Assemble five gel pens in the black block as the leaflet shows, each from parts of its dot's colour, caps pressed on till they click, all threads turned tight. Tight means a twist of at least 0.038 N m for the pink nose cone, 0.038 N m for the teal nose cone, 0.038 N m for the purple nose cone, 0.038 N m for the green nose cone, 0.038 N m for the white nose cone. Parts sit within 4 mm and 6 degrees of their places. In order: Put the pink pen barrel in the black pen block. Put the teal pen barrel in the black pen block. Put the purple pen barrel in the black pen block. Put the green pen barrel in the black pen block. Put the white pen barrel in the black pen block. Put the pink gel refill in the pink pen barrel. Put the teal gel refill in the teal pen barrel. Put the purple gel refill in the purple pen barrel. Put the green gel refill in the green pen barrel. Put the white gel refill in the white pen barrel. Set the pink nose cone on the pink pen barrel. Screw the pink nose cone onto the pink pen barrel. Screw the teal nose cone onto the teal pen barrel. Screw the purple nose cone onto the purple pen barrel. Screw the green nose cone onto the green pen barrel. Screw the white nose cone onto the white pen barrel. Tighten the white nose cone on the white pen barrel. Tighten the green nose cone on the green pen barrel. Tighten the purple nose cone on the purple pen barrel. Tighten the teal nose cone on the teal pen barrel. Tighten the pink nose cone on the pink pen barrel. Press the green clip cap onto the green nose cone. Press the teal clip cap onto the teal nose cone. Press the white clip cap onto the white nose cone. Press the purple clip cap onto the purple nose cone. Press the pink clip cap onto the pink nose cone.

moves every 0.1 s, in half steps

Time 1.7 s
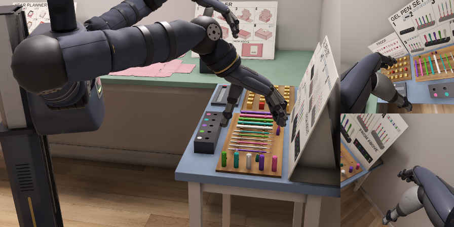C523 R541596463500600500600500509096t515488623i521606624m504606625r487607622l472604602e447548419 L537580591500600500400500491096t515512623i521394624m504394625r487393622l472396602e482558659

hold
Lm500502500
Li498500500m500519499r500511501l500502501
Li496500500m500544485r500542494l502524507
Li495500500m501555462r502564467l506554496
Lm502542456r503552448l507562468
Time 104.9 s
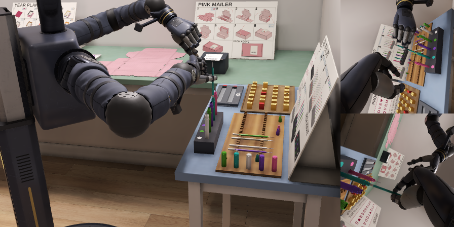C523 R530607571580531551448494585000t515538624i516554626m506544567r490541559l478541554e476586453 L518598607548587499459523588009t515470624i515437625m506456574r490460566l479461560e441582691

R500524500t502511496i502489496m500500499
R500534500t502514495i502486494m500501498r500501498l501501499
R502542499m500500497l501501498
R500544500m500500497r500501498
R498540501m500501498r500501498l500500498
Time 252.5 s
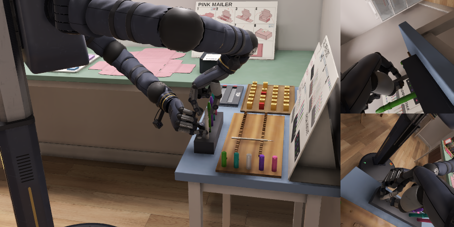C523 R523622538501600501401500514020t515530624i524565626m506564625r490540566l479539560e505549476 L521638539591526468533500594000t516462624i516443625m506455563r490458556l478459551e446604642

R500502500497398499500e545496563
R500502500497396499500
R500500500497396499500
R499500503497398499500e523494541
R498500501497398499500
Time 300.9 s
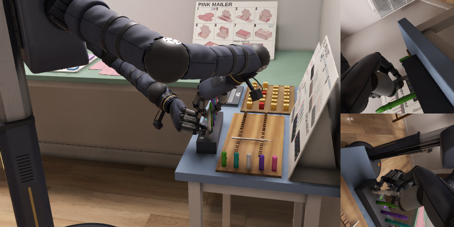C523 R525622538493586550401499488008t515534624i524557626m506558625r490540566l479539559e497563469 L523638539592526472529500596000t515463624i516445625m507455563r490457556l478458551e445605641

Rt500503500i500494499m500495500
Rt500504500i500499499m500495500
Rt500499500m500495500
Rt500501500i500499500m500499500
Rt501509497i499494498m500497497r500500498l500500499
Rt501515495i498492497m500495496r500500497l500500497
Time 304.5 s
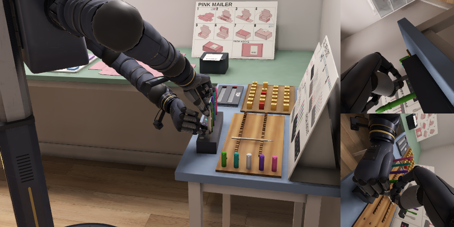C523 R523622539549587494513500599001t516537624i524549624m508557626r490543556l478541551e475541452 L523638539592526472529500596000t515463624i516445625m507455563r490457556l478458551e445605640

Rt499491500i501512501m500508499r500499504l500499501
Rt499491500i500512501m498507499l501498505
R500500500500502500500t499495501i500511501m498505500r500498507
Rt499500501m498501501l500499503
Ri500502500r499500503l500500502
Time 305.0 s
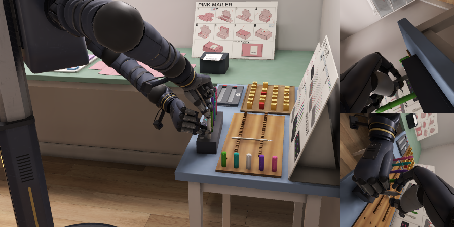C523 R523623539549587493514500599021t515528625i524564625m507565625r490541562l479539556e475541452 L523638539592526472529500596000t515463624i516445625m507455563r490457556l478458551e445605641

Rt500501500r500500502l500500502
Rr500500502
Rl500500502
Rr500500502
R500498500500498500500r500499501l500500502 Lt505470486i506528485
R500498500501492502500 Lt501487495i502513495
R499500498499484503500 Lt500501500i500499500
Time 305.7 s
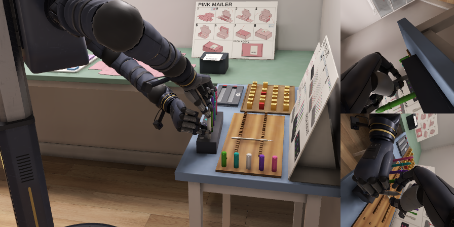C523 R523622539549587494511500599020t515529625i524564625m506565626r490540566l478539560e475540452 L523638539592526472529500596000t515463624i516444625m507455563r490457556l478458551e445605641

R501500497499478504500 Lt500502500i500498500
R501496497499478504500 Lt500503500i500497500
R501496497499478504500 Lt500503500i500497500
R499498498499478504500 Lt500505500i499494500m500500502r500501504l501502502
R502498499501478504500e511484509 Li499495500m500501507r500501503l500501502
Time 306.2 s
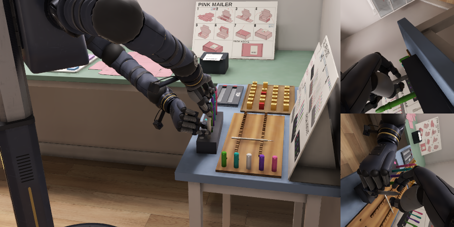C523 R523622538546589503491501600020t515529625i524564625m506565626r490540566l478539560e475537453 L523638539592526472529500596005t515468624i516440625m507455563r490458556l478458551e445605641

R502498499501478504500 Lt500502500m500500506r500502507l500501504
R502496499498472505500 L494498502m500500503r500501504l500501503
R502490499498462505500 L485496505m499501504l501502505
R500488500498456507500 L477494508r500500502l501501504
R501488502499454509500 L475494509m500501504r500500502l501501504
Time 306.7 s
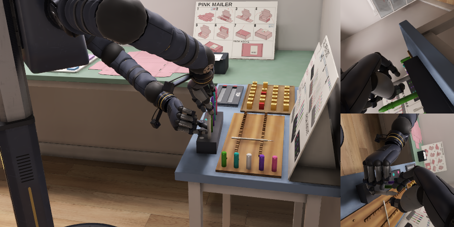C523 R524620538538591515461501592020t515529625i524564625m506565626r490540566l478539560e477538453 L520637540592526472529500596009t515470624i515436625m506457571r490459563l478461557e444605643

R503484503495446510500 L484494522m500500502r500500502l500500502
R506480504491430511500 L499496547m500499502r500500502l500500501
R508480510489416510500e559596541 L514500559
R512482517486410509500e579600568 L523504543
R514484523482408508500e588590590 L524506521
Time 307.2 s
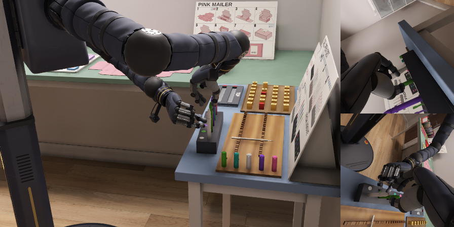C523 R524615541514595527411500546020t515529625i524564625m506565626r490540566l478539560e490559462 L521637550592526472529500596009t515470624i515436625m506457574r490459565l478461559e442604652

R513490525480408505500 L515502507r500500501
R512494528479408501500e582538607
R510496530480408496500e575498601
R510498528481408494500e567464589
R508502523482410489500e555442574
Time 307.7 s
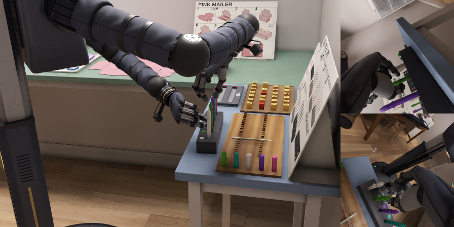C523 R526614548494599513408500461020t515529625i524564625m506565626r490540566l478539560e511565489 L523637551592526472529500596009t515470624i515436625m506456574r490459566l478461559e443603652

R506504517483412489500e546430566
R501506510487410488500e531442553
R499504504489420487500e519454538
R497502503493454492500
hold
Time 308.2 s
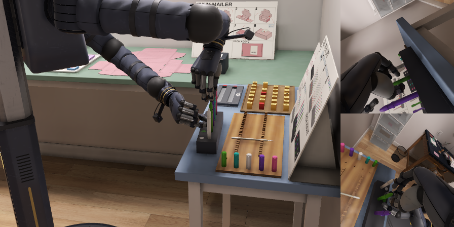C523 R527615550500600500457500410020t515529625i524564625m506565626r490540566l478539560e518551501 L522637551592526472529500596009t515470624i515436625m506456574r490459566l478461559e443603652

hold
hold
hold
R499510498503500501500e499498498 L502502499
R499522498e500496500 L503502497
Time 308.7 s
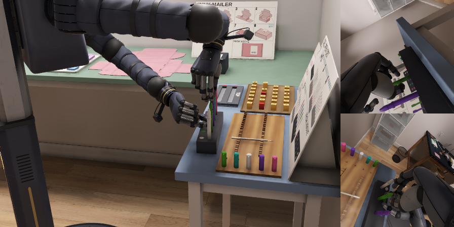C523 R527616550500600500457500410020t515529625i524564625m506565626r490540566l478539560e518551501 L523637551592526472529500596009t515470624i515436625m506456574r490459566l478461559e443603651

R499526498e501498504 L507502495500498500500
R499524498e503498508 L509504495
R500518500e502496506 L509504497
R498510501e502494506 L508500499
R498504501e501496502 L506500498
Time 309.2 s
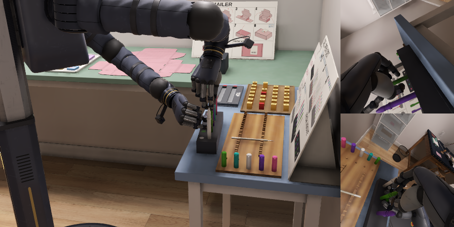C523 R527621549500600500457500410020t515529625i524564625m506565626r490540566l478539560e519550502 L525638550593526473528500596009t515470624i515436625m506456574r490459566l478461559e443603649

Re501498502
hold
R500500500 L500500500
Lt500497500i500504500
Lt500496500i500505500
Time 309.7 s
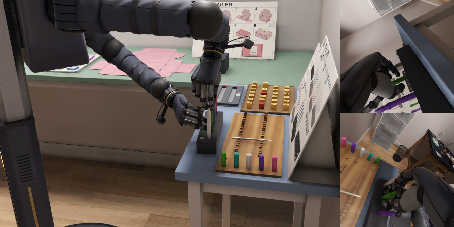C523 R527621550500600500457500410020t515529625i524564625m506565626r490540566l478539560e519550502 L526638550593526473529500596008t515470624i515436626m506456574r490459566l478461559e444603648

Li501505500
Lt500497500i501505500
Lt500497500
Lt500497500i500503500
Lt500497499i500505498
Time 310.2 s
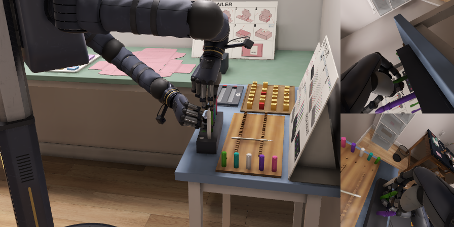C523 R527621549500600500457500410020t515529625i524564625m506565626r490540566l478539560e519550502 L525638550593526472529500596001t515466624i516442626m506456574r490459566l478461559e444603648

Lt501489496i502514495m500500498r500500498l501500498
Lt502481493i504521491m500500497r500500497
Lt502479492i504521491m500500497l501500497
Lt502479492i504521491m500500497r500500497
Lm500500497r500500497l501500498
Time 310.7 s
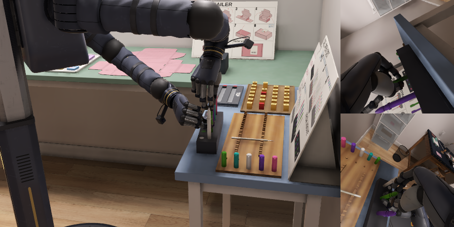C523 R527621549500600500457500410020t515529625i524564625m506565626r490540566l478539560e519550502 L525638550593526472529500596000t515464624i516445625m506456571r490460563l479461557e444603648

Lm500500497l501500498
Lm500500497r500500497l500500498
Lt502481493i504520491m500500497l500500498
R499500503t500505500i500497501m500495500e503492508
Rt500506500i500496501m500494500e503490508 Lt501482493i503518492m500500497r500499497l500499498
Ri500495500m500494500 Lt501483493m500500497
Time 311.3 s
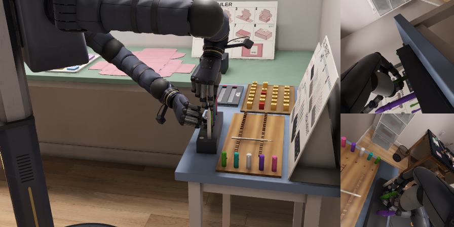C523 R527621550500600500457500410014t515533625i524562626m506561626r490540566l478539560e519548503 L526638550593526472529500596000t515464624i516445625m506456566r490460559l479460553e443603648

Rt500505500i500493500m500494500 Lt501483494i503517493
Rt500505500i500493500m500494500 Lm500499498r500499499l500499499
Rt500505500i500493500m500494500 Li504518492
Rt500502499i500497499m500498499
Rt500507497i499497498m500497497r500500499l501500499 Li501518492r499499499l500499499
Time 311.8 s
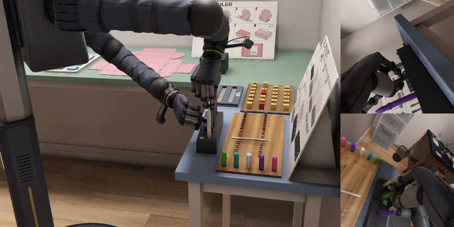C523 R527621550500600500457500410003t515536625i524554626m506555627r490540566l478539560e519548503 L525638550593526472529500596000t516465624i526446625m506455563r490458557l478459551e443603648

Rt501511495i499496497m499495496r500500497l501500497
Rt501511496 Lt503481493r500499499
R500500500500508500500t501508498i499497499m500496499r500500497l501500497
R500500500499546498500t500507498m500497499r500500497l501500497
R499500498500584500500 Li503516493
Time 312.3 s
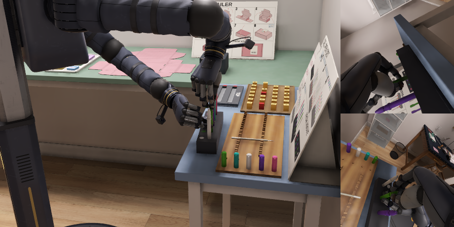C523 R527621550500600500444500417002t515538624i524554625m506555625r490540562l479539556e519549502 L525638550593526472529500596000t514464624i516445625m506455563r490457556l478458551e443603648

R499502498500602500500r500500497l500500498e489508468
R501502497500606500500t501509497i499496498m500496498r500500497l500500498
R500500500500606500500t501510497i499495498l500500498
R499500498503606501500t501511497r500501498l500501498e473500440 Lt505481492i503518492
R499500498503606501500m500496498
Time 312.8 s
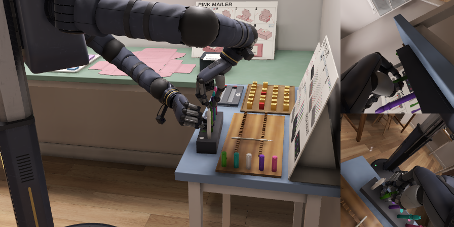C523 R527621550500600500400500491001t515538624i524554625m506554625r491540558l479539553e514551490 L525638550593526472529500596000t514464624i516445625m506455563r490457556l478458551e444604649

R499500498500608500500m500495498l500501499 Lt505480492i504519492
R497500499500608500500r499501499l500501499 Li504520491
R497500499502606499500e442492423 Lt505480492
R497500499502606499500
R497500499502604499500t502510496r500502499l500501499
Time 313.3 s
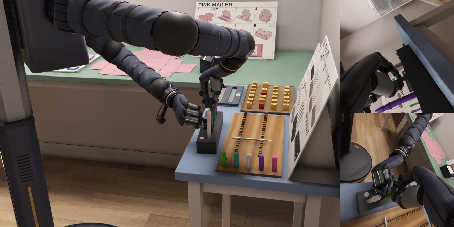C523 R527621549500600499448501585000t514539624i524554625m506554625r490541557l478541551e500550470 L525638550593526472529500596000t515464623i516445625m506455563r490457556l478458551e444603649

R497500499502594499500
R498500501502584499500
R498500501500578500500
R496500501499570498500
R496500501501562497500
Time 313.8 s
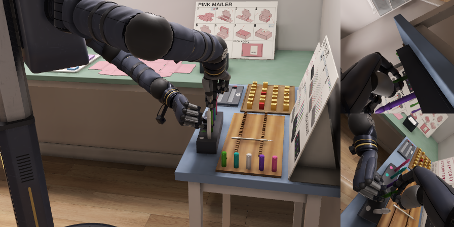C523 R527622549500600499524501597000t515539624i524555625m506554625r490543556l478542551e488548460 L525638550593526472529500596000t515464623i516445625m506455563r490457556l478458551e444604649

R496500501502560499500
R498500501500560500500
R499500503500562500500
R499500503500562500500
R499500503500568500500
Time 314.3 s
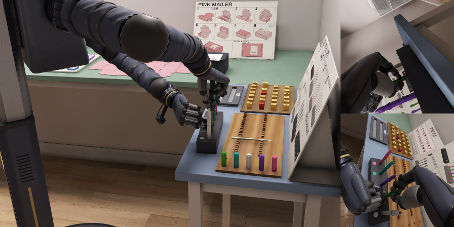C523 R527622549500600500573500569000t515539624i524555625m506554625r490543556l478542551e487549459 L525638550593526472529500596000t515464623i516445625m506455563r490457556l478458551e444604649

R501500502500582500500
R501500502500594500500
R501500502500602500500e574528572
R501500504498606501500
R501500502498606501500e576526598
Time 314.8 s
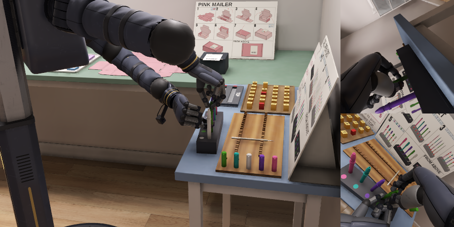C523 R527621550500600502599500487000t515539624i524555625m506554625r490543556l478542551e502555473 L526638550593526473528500596000t515464623i516445625m506455563r490457556l478458551e444604649

R498500501496592501500t501509497m500496498
R498500501496552501500t501503499i499499499m500501499r500499502l500499501
R496500501498518501500t501495500i499506500m500507500r500499503l501498505
R497500499t500491501i500509500m500510501r500499506l501497507
Rt500490501i500509500m500509501r500499505l501498507
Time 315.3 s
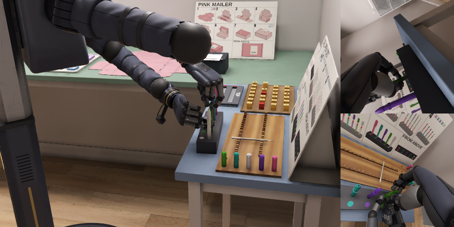C523 R527621550501600501584500446009t515535624i524560625m506560625r490542559l479540555e510558485 L525638550593526472529500596000t515464623i516445625m506455563r490457556l478458551e444603648

Rt500494500
Rt500498500i500502500m500501500r500500502
Rr500500502l500500501
R500500500500486500500i500499500
R500500500500446500500r500500502
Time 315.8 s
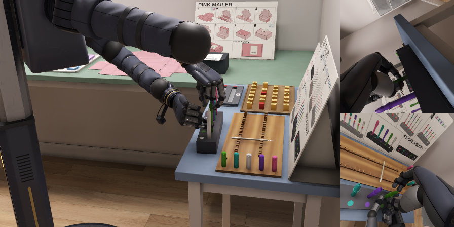C523 R527622550500600500586500449020t515529624i524565625m506564626r490541564l479539559e509558484 L526638550593526473529500596000t515464623i516445625m506455563r490457556l478458551e444604648

R499500498500410500500e450466422
R497498497500396500500r500499501
R497498497500396500500r500499501
R497498499502402499500
R500498500502408499500
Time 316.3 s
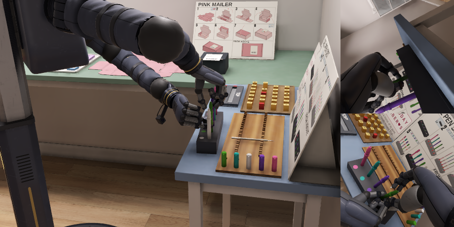C523 R526622549500600499593500536019t515529624i524564625m506564626r490540566l479539559e493550463 L525638550593526472529500596000t515464623i516445625m506455563r490457556l478458551e444604649

R500500500502420499500
R502500499502432499500
R501498497502436499500
R502498499502438499500
R502498499500440500500
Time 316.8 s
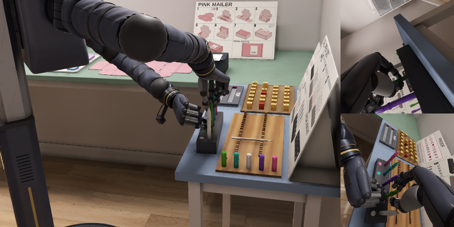C523 R527622549500600500550500586019t515529624i524564625m506564626r490540566l479539559e486548458 L525638550593526473529500596000t515464623i516445625m506455563r490457556l478458551e444604649

R502500499500440500500
R502500499500438500500
R501500502500432500500
R499500503501424502500e540500529
R501498502501418502500
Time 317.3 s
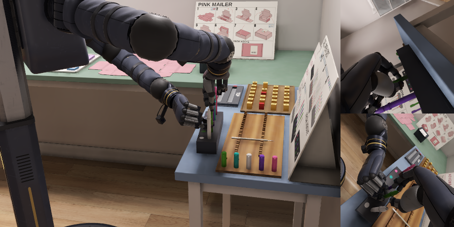C523 R527622549500600499490501599019t515529624i524564625m506564626r490540566l479539559e492549463 L525638550593526473528500596000t515464623i516445625m506455563r490457556l478458551e444604649

R501498502500408500500
R498502501500398500500
R500500500500394500500e562506569
R501500502500394500500
R501500502500394500500
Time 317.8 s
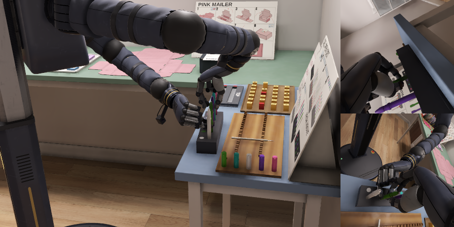C523 R527621549500600501413500550019t515529624i524564625m506564626r490540566l479539559e507551479 L526638550593526473528500596000t515464623i516445625m506455563r490457556l478458551e444604649

R500502500497394499500e548500578
R500500500497394499500
R500500500497394499500
R500500500497394499500e524498557
R500500500497394499500
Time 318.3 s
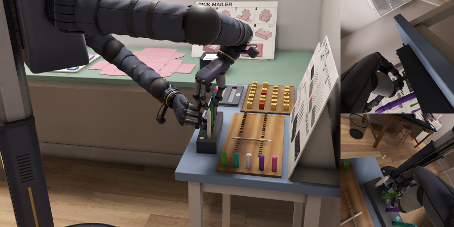C523 R527621550499600501411500454019t515529624i524564625m506564626r490540566l479539559e517551497 L526638550593526473528500596000t515464623i516445625m506455563r490457556l478458551e444603648

R500500500499394496500e514484535
R500502500499406496500e510478528
R501498502497446499500 Le500498500
Re503494509
hold
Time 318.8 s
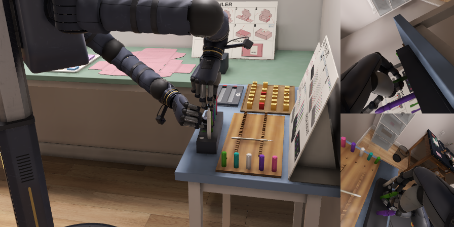C523 R527622550500600500457500410019t515529624i524564625m506564626r490540566l479539559e519548503 L525638550593526472529500596000t515464623i516445625m506455563r490457556l478458551e444604648

hold
R498502501
Rt500504500i500497500m500495500
R499500503t500505500i500496500
Ri500496500m500494500
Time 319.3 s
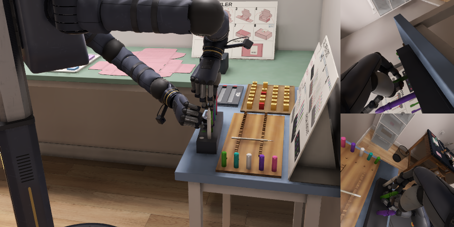C523 R527622550500600500457500410014t515532624i524562625m506561626r490540566l479539559e519547504 L525638550593526473528500596000t515464623i516445625m506455563r490457556l478458551e444604649

Rt500504500i500496500m500494500
Rt500504500i500496500m500494500
Rt500504500i500495500m500494499
Rt500505500i500495500m500495499
Rt500499500i499495500m500499500
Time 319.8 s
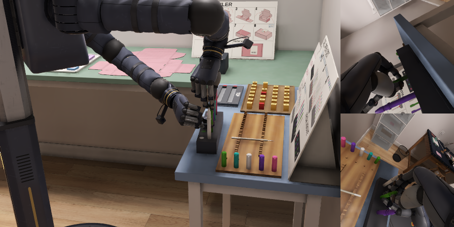C523 R527622550500600500457500410003t515536625i524556626m507553626r490540566l479539559e519547504 L525638550593526473528500596000t515464623i516445625m506455563r490457556l478458551e444604649

Rt500504498i499499499m500498499
Rt501509497i499498499m499497498r500500498l500501499
R500500500500508500500t501511497m499496498r500500497l501500497
R499500498500544500500t501509497
R499500498502584499500t501507498i499495498r500500497l501501497e491510475
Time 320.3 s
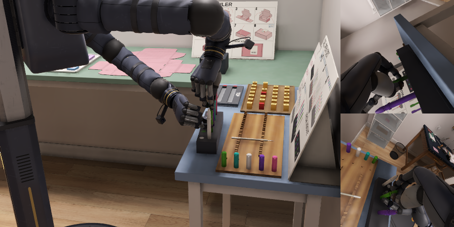C523 R527622550500600500450500413001t515539624i524557626m506552625r490540564l479539558e519548503 L525638550593526472529500596000t515464623i516445625m506455563r490457556l478458551e444604648

R499500498502602499500t501507498i498493498r500500497l501500497
R501500497501606502500t501508498m500497499e482508455
R499500498501606502500t502510497i498493498r500500497l500500498
R500498500500606500500l500500498e472498438
R497500499502606499500t502511496i499492497m500496498r500501497
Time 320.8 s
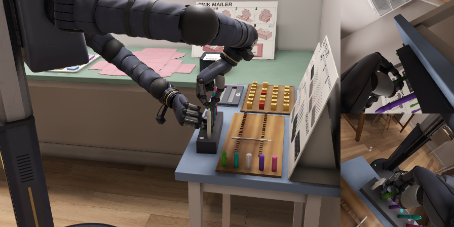C523 R527622550500600499400500502000t514539624i524556626m506551625r491540559l479540553e514550490 L525638550593526472529500596000t515464623i516445625m506455563r490457556l478458551e444604648

R497500499502604499500l500501498
R497498499502604499500m500497499
R497500499502606499500r499501499e445490426
R498500501502606499500i498495498m500496498l500501499
R498498501502604499500
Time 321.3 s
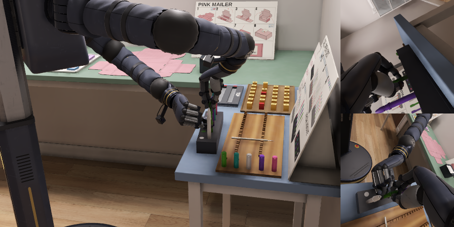C523 R527622550500600499448501585000t514539624i525555626m506550625r490541557l479541551e500549470 L525638550593526473529500596000t515464623i516445625m506455563r490457556l478458551e444604649

R496500501502594499500r500501499l500501499 Lt505479492
R496500501502584499500
R496500501502576499500
R496500501502568499500
R496500501500562500500
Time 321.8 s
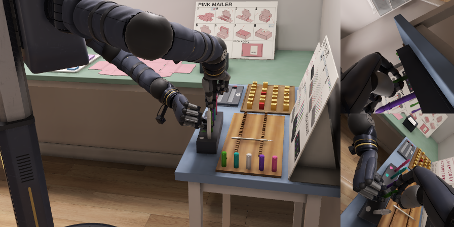C523 R527622549499600500524500597000t515539624i524556626m506549624r490542556l478542551e488548460 L525638550593526472529500596000t516464624i517445625m506455563r490457556l478458551e444604649

R497498503499558498500
R497500503499560498500
R499500503500562500500
R499498503499562498500
R499500503499566498500t501510497i498493497m500498499r500501500
